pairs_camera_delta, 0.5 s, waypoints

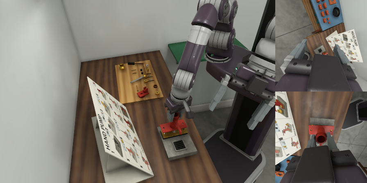R 159 104 882, 0 65 76, 89 -35 29, 38. L 243 58 532, -35 86 38, -89 -44 16, 94. Base. Camera 815, -8 -75 -66

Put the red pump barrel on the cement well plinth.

R: position x=+0 y=+3 z=+1 rotation rx=-3.2 ry=+3.2 rz=-0.2 grip=-38 | L: position x=+0 y=+0 z=+0 | base forward=+0 left=+0 turn_left=+0.0
